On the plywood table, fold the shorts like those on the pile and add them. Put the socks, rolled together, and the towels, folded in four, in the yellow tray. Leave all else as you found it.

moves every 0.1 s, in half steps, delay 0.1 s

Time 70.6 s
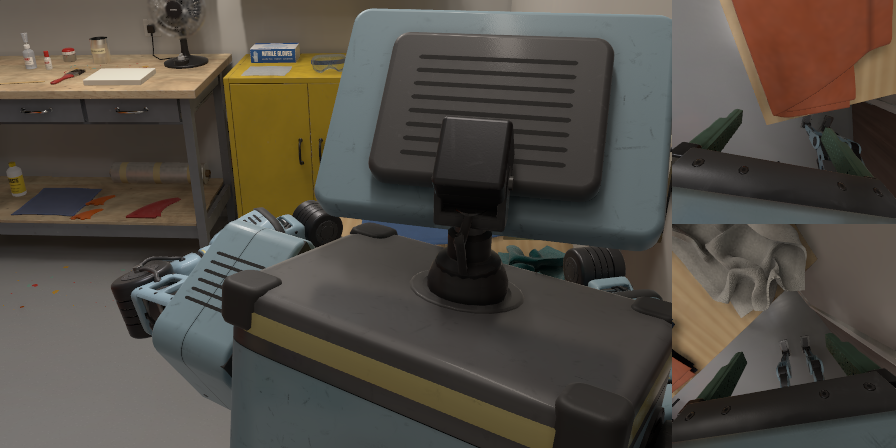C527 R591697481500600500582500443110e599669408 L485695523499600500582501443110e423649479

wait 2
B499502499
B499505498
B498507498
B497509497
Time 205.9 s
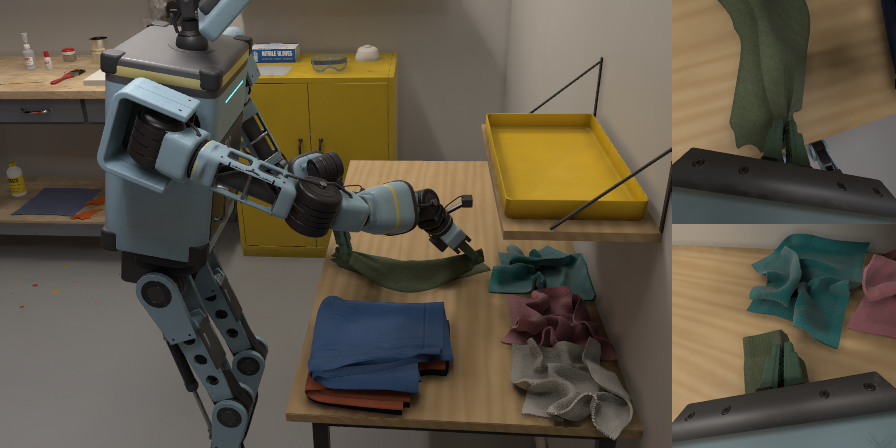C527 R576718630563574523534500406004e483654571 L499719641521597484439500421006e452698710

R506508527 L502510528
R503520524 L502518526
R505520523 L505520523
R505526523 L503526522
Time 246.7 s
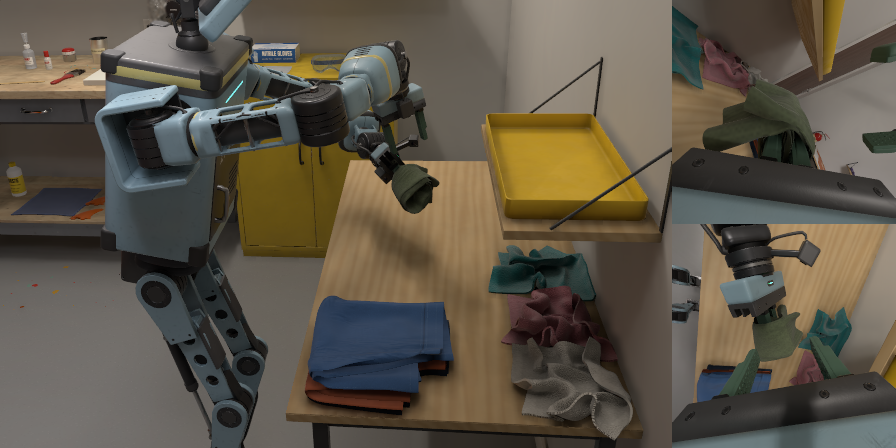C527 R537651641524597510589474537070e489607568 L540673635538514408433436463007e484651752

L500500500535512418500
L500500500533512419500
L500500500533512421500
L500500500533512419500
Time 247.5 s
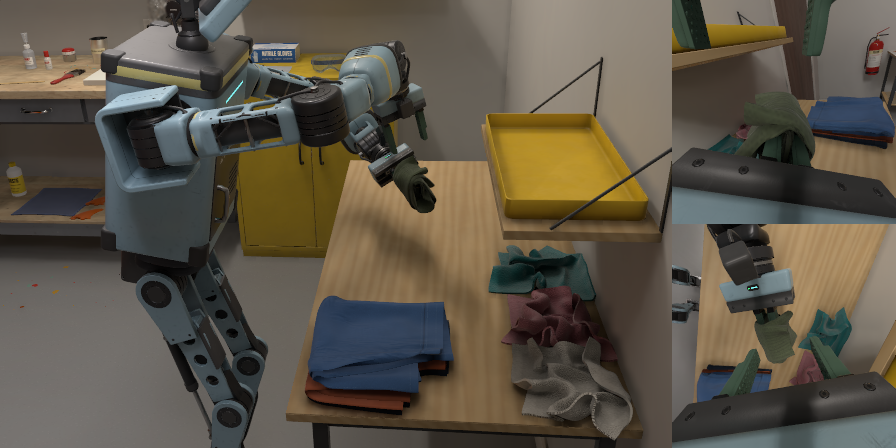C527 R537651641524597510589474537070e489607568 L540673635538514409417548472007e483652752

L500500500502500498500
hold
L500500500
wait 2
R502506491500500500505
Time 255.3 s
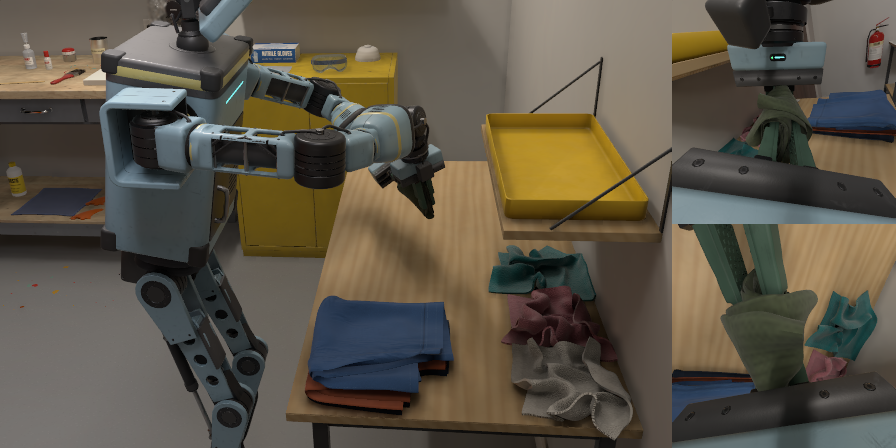C527 R546682625524597510589474537011e488624558 L540673635538514409417549473015e484652752

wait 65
R508502488
R515506476
R521508465
R519506459
R515504456
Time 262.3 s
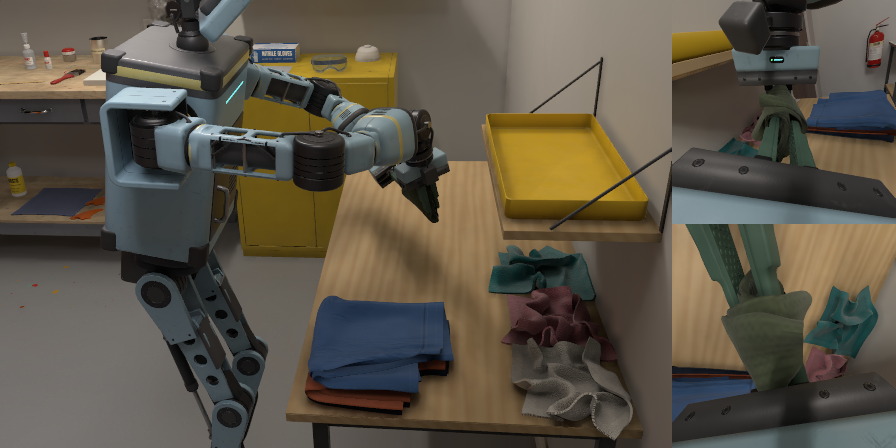C527 R550683620524597510589474537011e487625555 L540673635538514409417549473015e484652752

R509502457500498500500
R501492459494492501500
R495480460488486501500e494476483
R493460461486482501500
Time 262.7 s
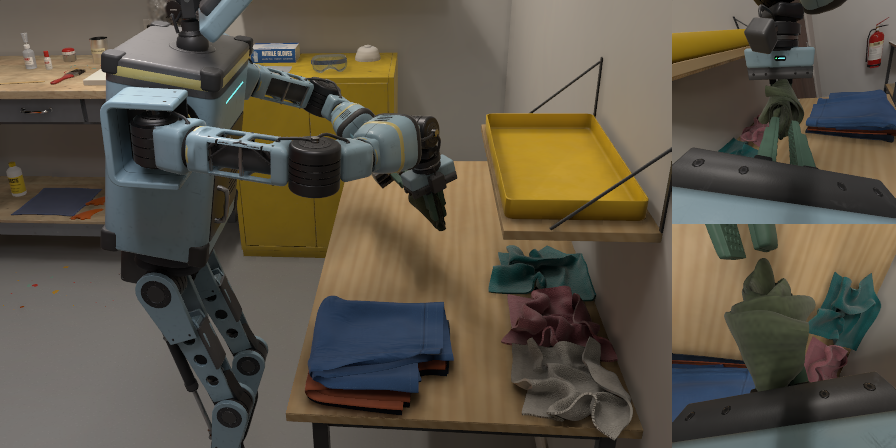C527 R551682611523597508588475541011e485623550 L540673635538514409417549473015e484652752

R491446459484480502500
R489436459484480502500
R489430459486482501500
R489426459486482501500
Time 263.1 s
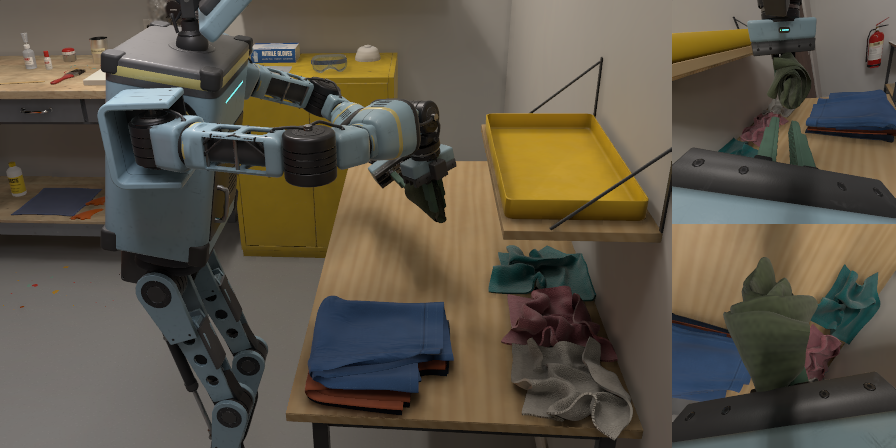C527 R549670602522597500581481556011e483615545 L540673635538514409417549473015e484652752

R492430457484482502500
R496432456482480502500e490456490
R498432455482478502500e488454492
R500428455482478502500
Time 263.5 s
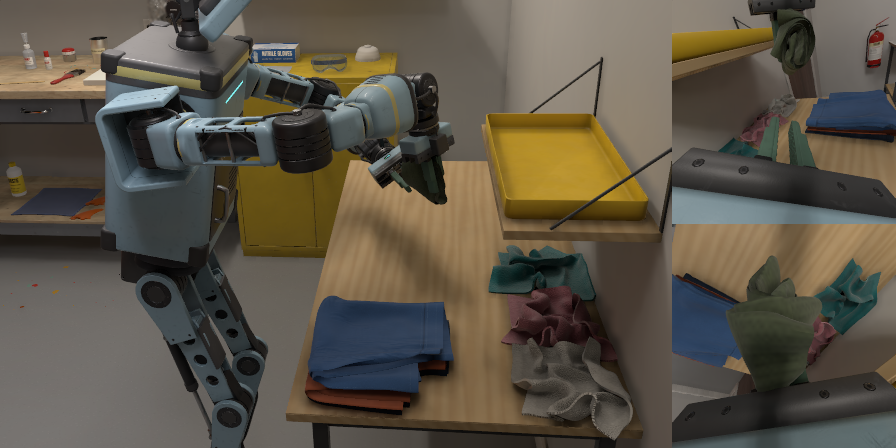C527 R548655592522597492572490569011e480606543 L540673635538514409417549473015e484652752

R504422454482478502500
R508424453482478502500
R510426453482478500500
R510432453482478500500
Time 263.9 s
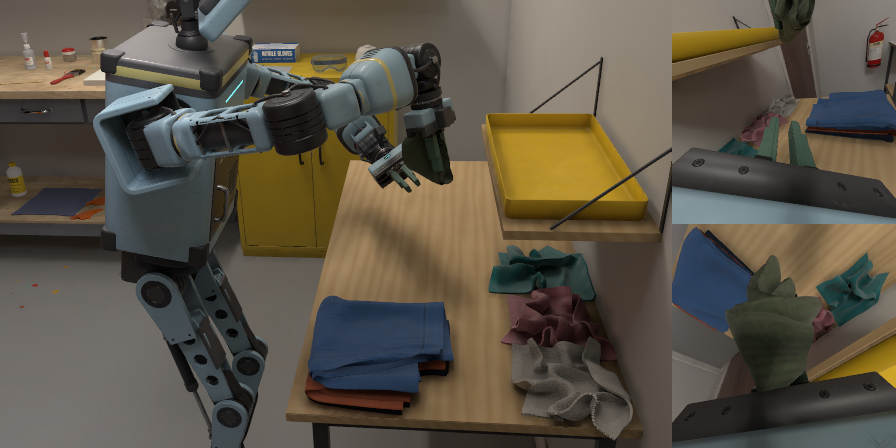C527 R549639582523596483560500580011e478598542 L540673635538514409417549473015e484652752

R511440450482478502500
R515450449482478502500
R517464449482478500500e491476498
R524476443484480500500
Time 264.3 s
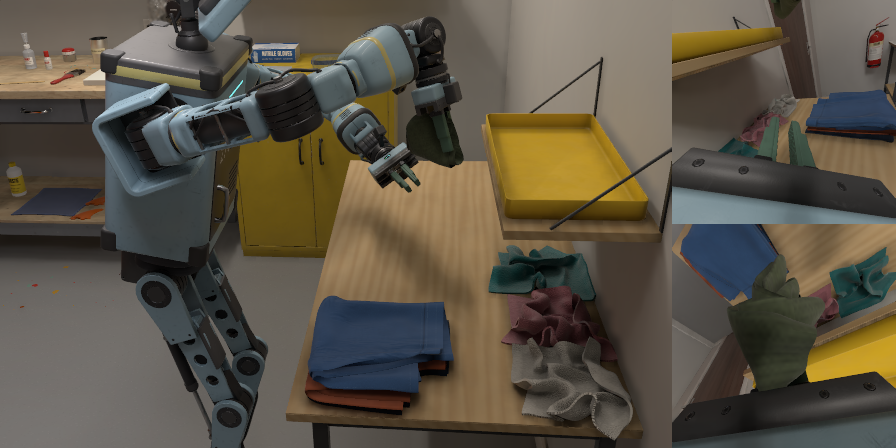C527 R552627572526593475546511588011e476593542 L540673635538514409417549473015e484652752

R533482437486482501500
R546486432486484501500
R554490432486484501500
R559492433488484501500
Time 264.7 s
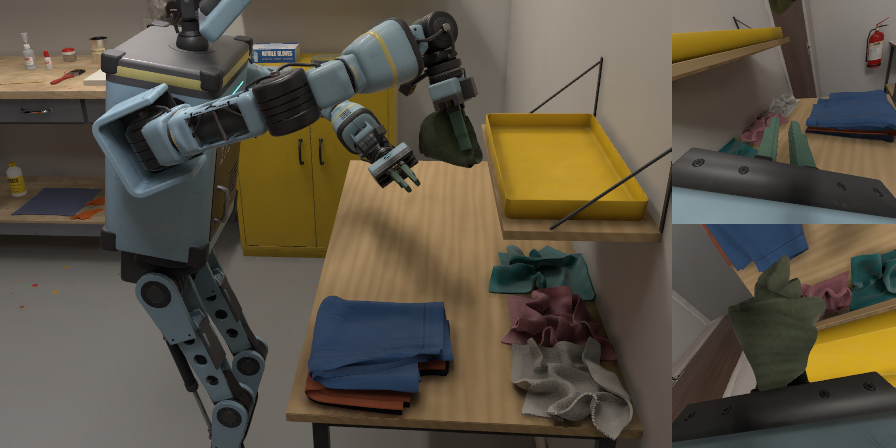C527 R560623557529590468534521592011e477592544 L540673635538514409417549473015e484652752

R556492438487482499500
R548494448485482499500
R536496461486484501500
R521498483
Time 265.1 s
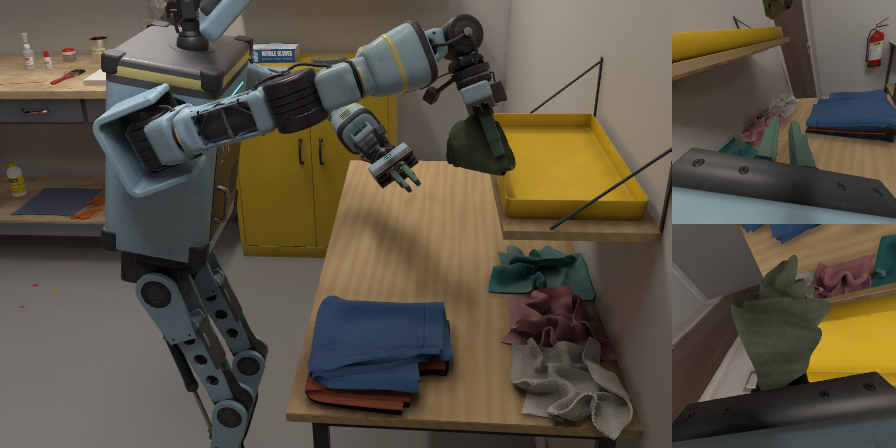C527 R571621545532588464522530593011e480594550 L540673635538514409417549473015e484652752

R507500496
hold
hold
hold
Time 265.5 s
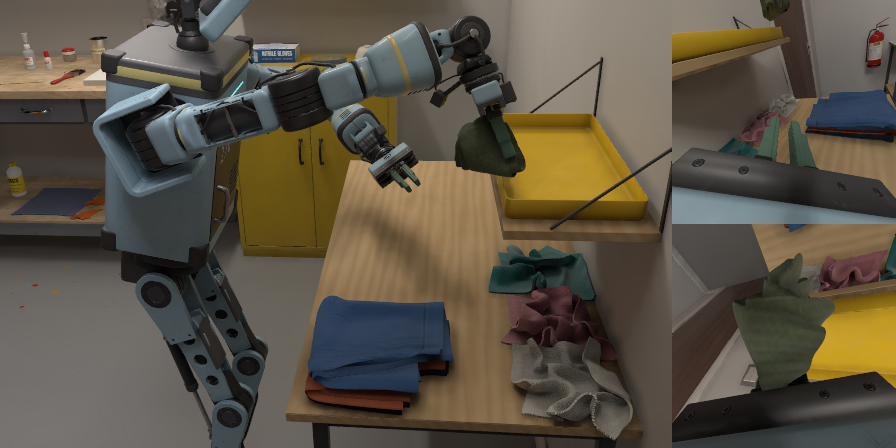C527 R572621544533587463520532593011e481594551 L540673635538514409417549473015e484652752

hold
hold
hold
hold
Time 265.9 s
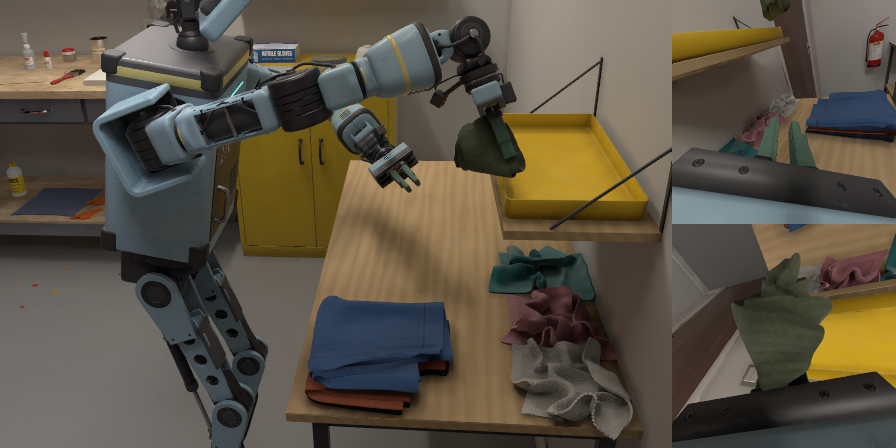C527 R572621544533587463520532593011e481594551 L540673635538514409417549473015e484652752

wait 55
B504500500
B517500499
B532501498
B542501498
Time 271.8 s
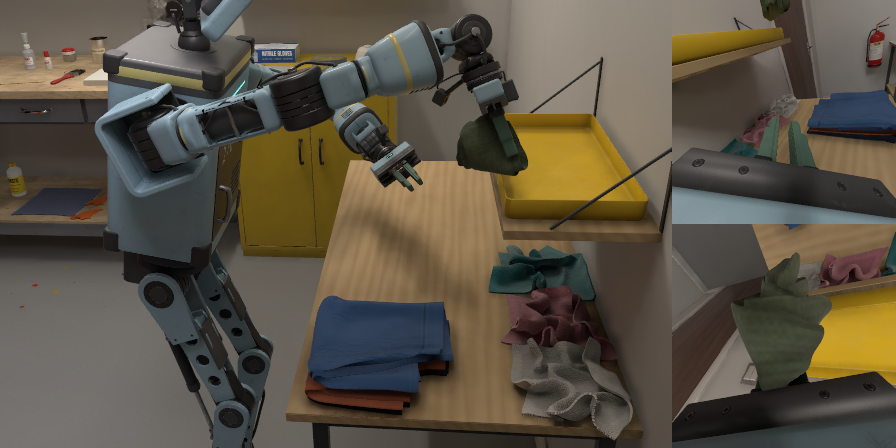C527 R577620543534586463521532593011e487594550 L545672634538514409418550473015e490652751

B541501498
B529501499
hold
hold
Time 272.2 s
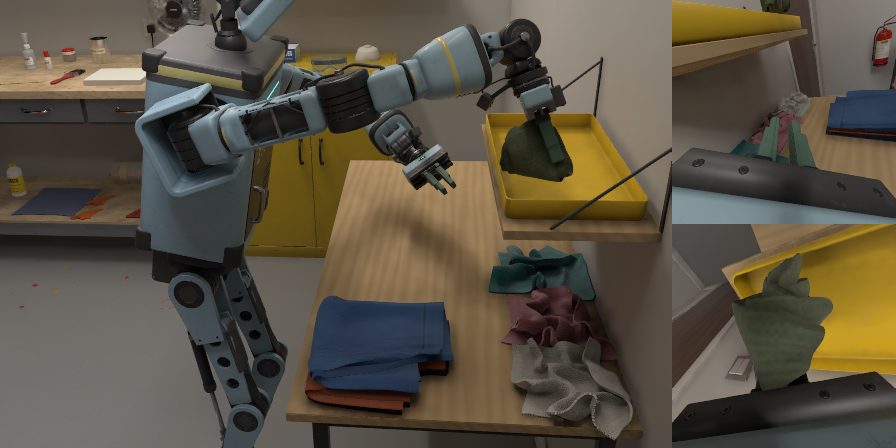C527 R593622541532587463520532592011e500594550 L561674632537514408417549473015e504652750

R486492501500498498500
hold
hold
R506504501
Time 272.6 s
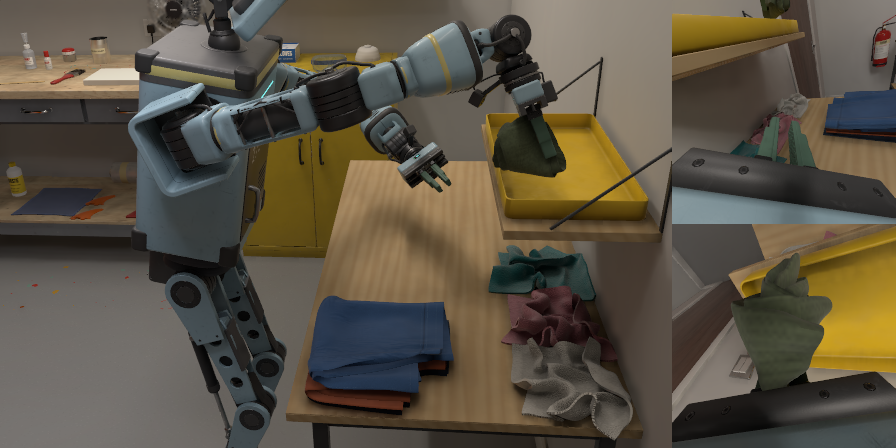C527 R591622541533587463520532593011e499594549 L558673633538514408417549473015e503652750

hold
hold
hold
hold
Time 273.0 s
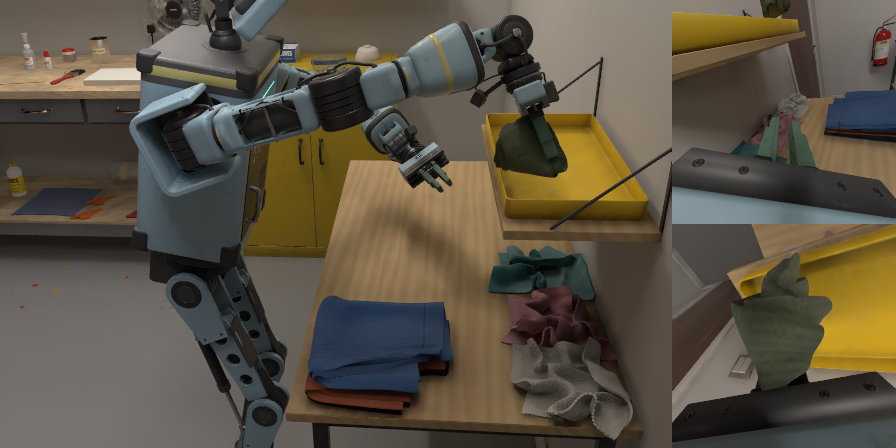C527 R590621541533587463520532593011e499594549 L558673633538514408417549473015e503652750

R502500500
hold
hold
hold
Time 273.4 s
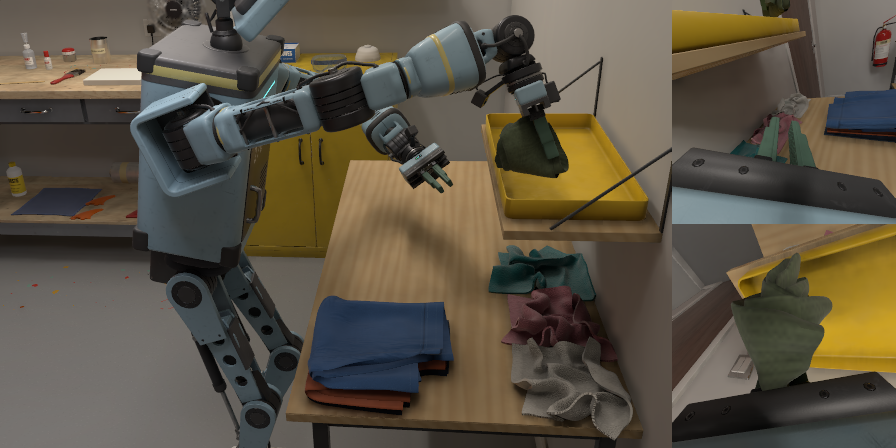C527 R591621541533587463520532593011e499594549 L558673633538514408417549473015e503652750

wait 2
R502502500
R510510498
R520520498498500498500
R530530495495500497500
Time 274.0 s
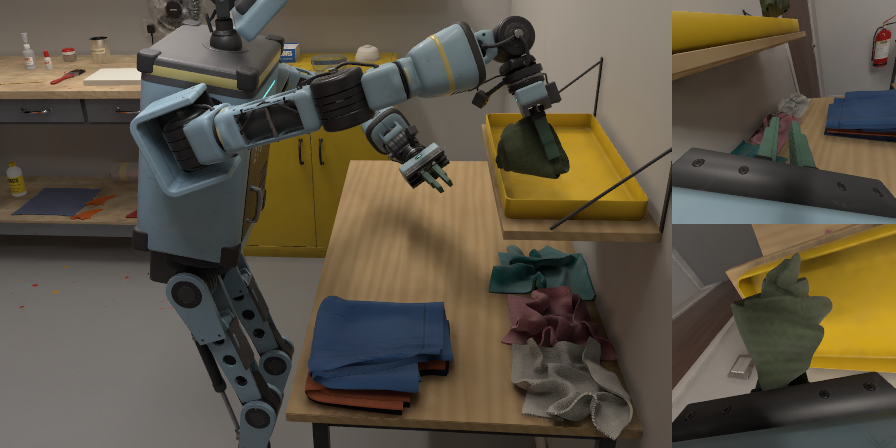C527 R592622541533587463520532593011e500595552 L558673633538514408417549473015e503652750

R534532494
R529536493498500498500
R523534495497500497500
R516534496
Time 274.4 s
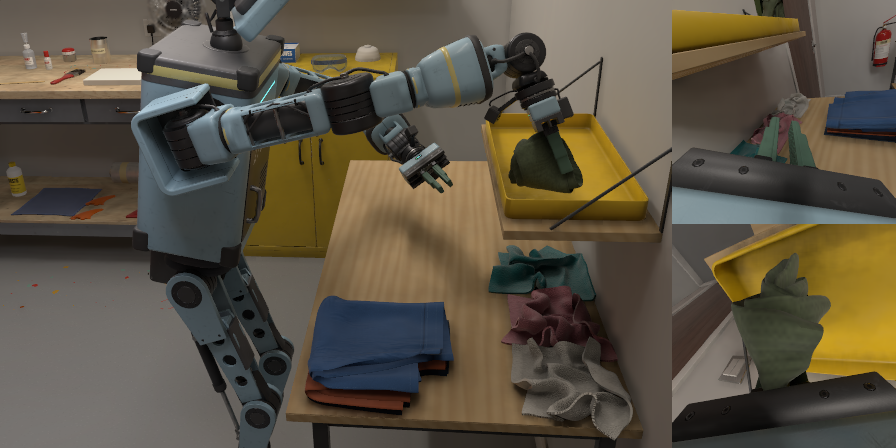C527 R598630540534585461521533592011e504600559 L558673633538514408417549473015e503652750

R509534496
R505536497
R503532497
R502526498
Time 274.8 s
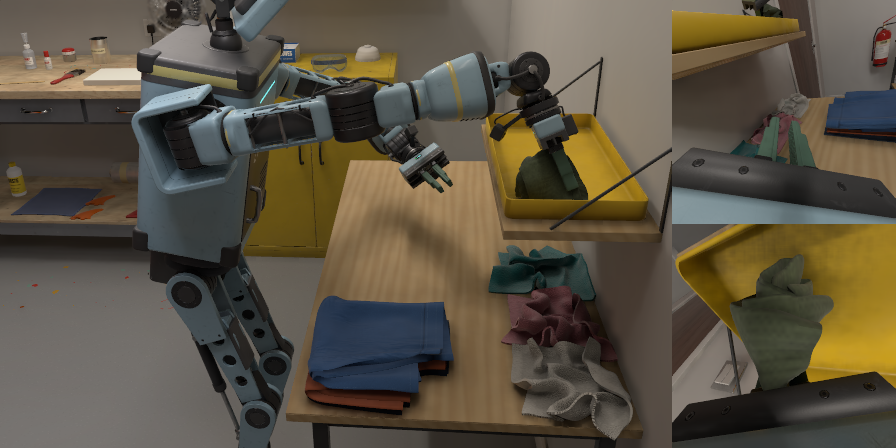C527 R600637539535585460521534592011e505604558 L558673633538514408417549473015e503652750

R502520500
R500512500
L500500500
hold
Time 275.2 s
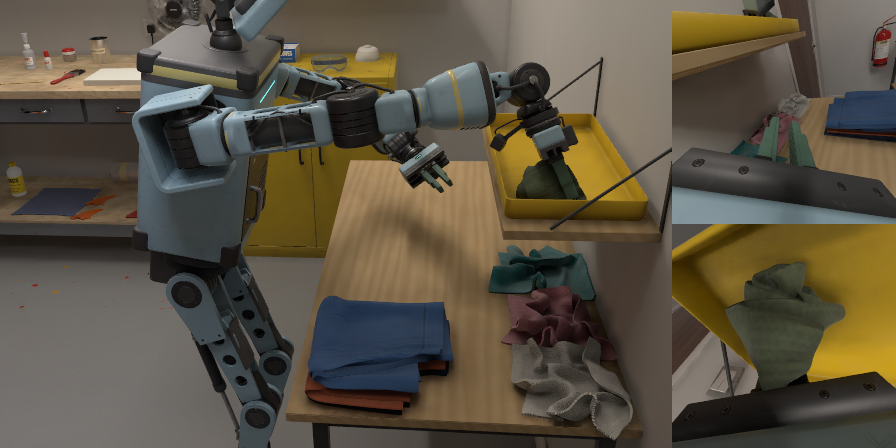C527 R600640539536585460521534592011e505605557 L558673633538514408417549473015e503652750

hold
R500504500500500502510
R500504502500500502506
hold
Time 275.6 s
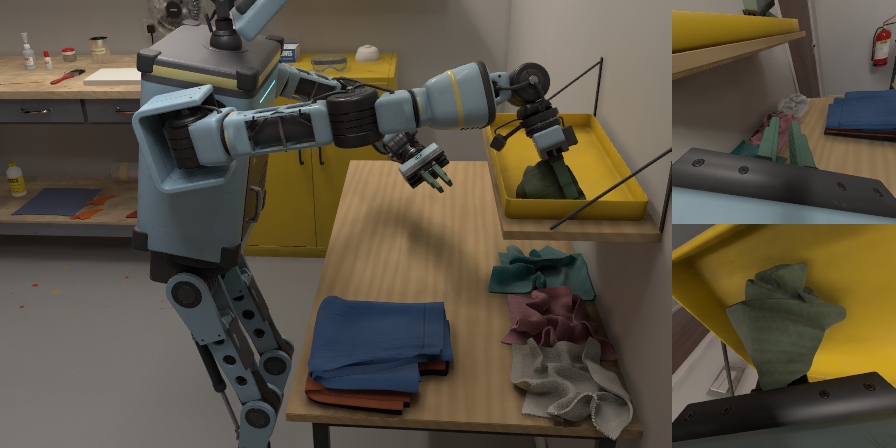C527 R600641539535585460521534592017e505605558 L558673633538514408417549473015e503652750

R502500500500500500497
R500498500500500500516
R501500504
R501498504500500500525
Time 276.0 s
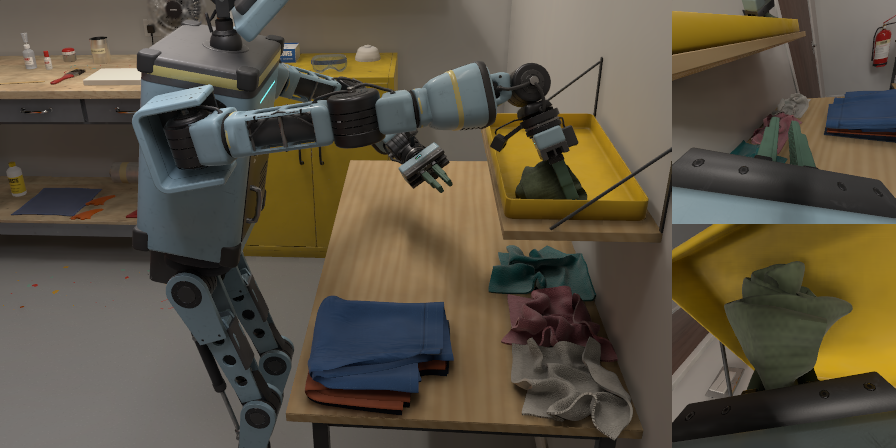C527 R601640539535585460521534592034e505605558 L558673633538514408417549473015e503652750

R501498506
R499498506500500500505
R498492509
R494484510
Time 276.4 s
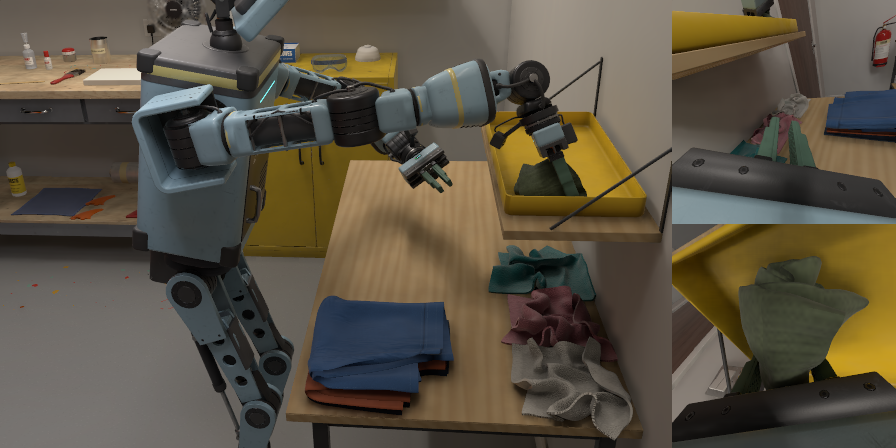C527 R600639541535585460521534592052e505605558 L558673633538514408417549473015e503652750

R491472512
R487468513500500500504
R485468514
R484468510
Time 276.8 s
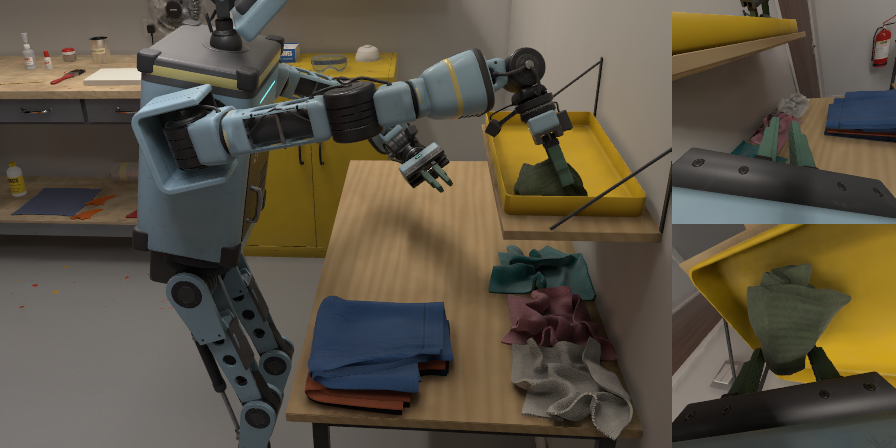C527 R598633544535585460521534592056e503601556 L558673633538514408417549473015e503652750

R482462510
R477460509e483470479
R473456508e481468478
R475462506
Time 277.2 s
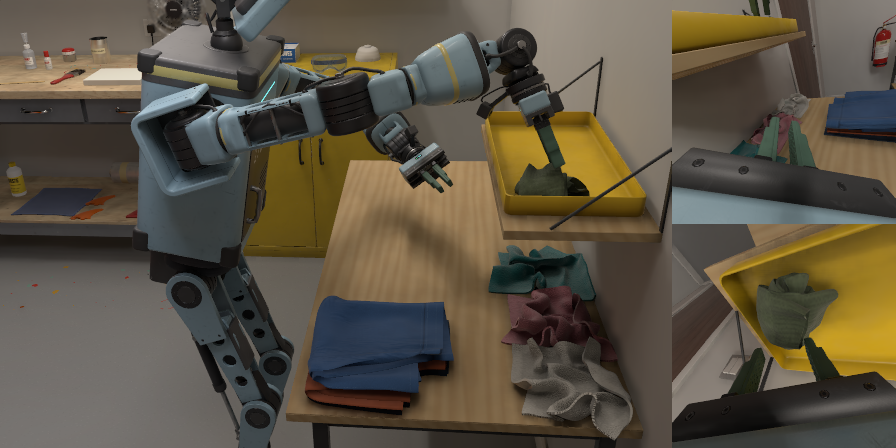C527 R593625546535585460521534591056e500595551 L558673633538514408417549473015e503652750

R480466504
R489482505
R495492503
hold
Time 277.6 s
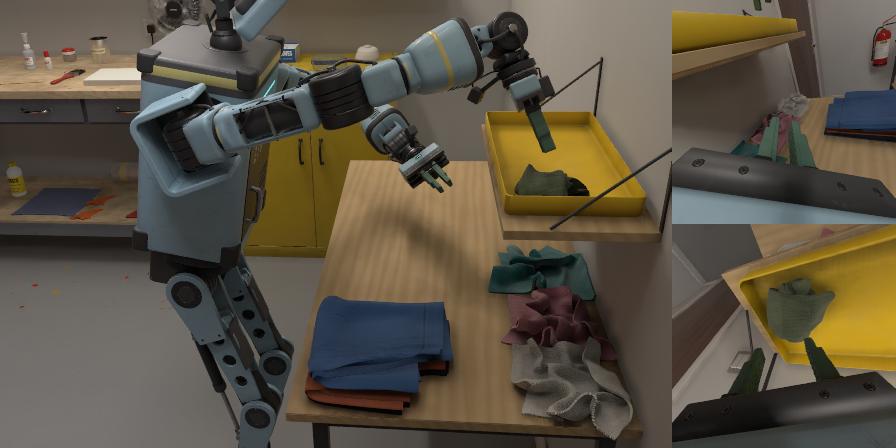C527 R590620546535585460521534592056e499593550 L558673633538514408417549473015e503652750

hold
hold
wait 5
R477502507508510498496 L500500500483494541500
R452504515515522494492 L500500500467488581503
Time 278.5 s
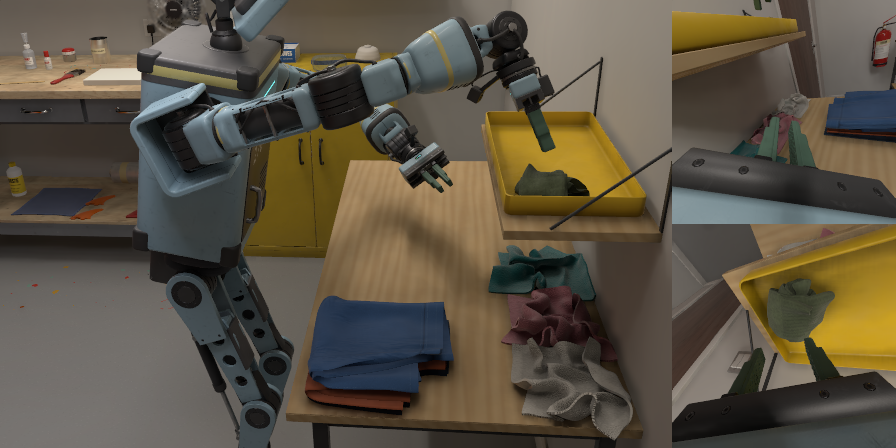C527 R588620547534586461524532592051e498593548 L558673633538514408413538470015e503652750

R431502520517528494500 L500500500461486597500
R418506527518528496496 L500500498461486599500
R413508532518528496500e463496445 L500500500461486599500
R417510531518528496496e465496453 L500500500461486597500
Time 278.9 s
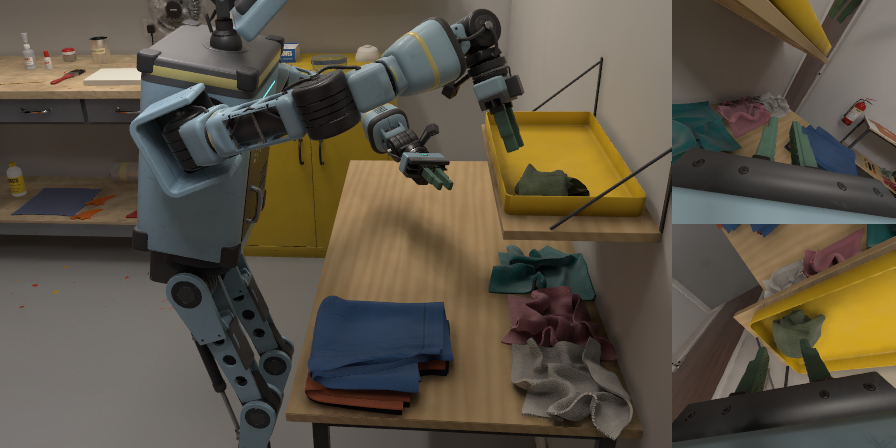C527 R572621552531589465544519588044e490592535 L558673633537514408417461460018e503651750

R425510531518528498500 L500500502461484597500
R435514531518528498500 L500502500461484599503
R449516530520530496500 L500500500461486597500
R459520528520530496500 L500500498459486598500e483540496
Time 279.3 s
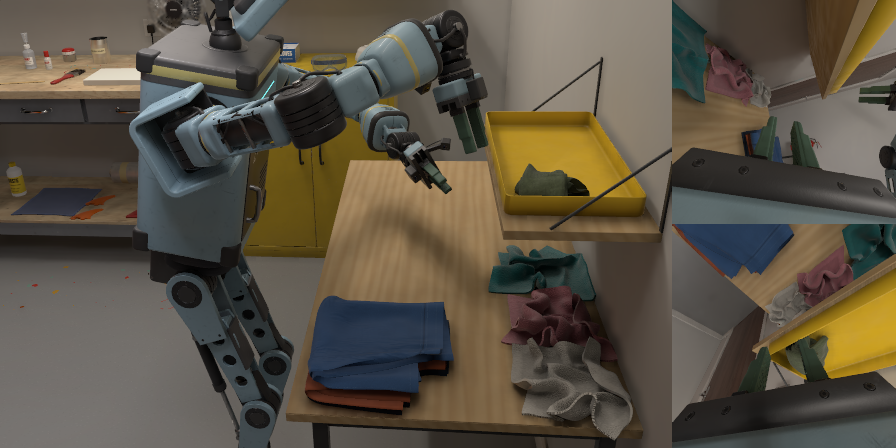C527 R558623559527592471562506578040e485593528 L558673633538514408473407475021e503652750

R465528526520528498500 L502500500459486598500e467572491
R467534526518528498497 L498504502461486599500e471558490
R469536527518528496500 L502496502461484597500
R471542527519530494500 L500498500461484597503
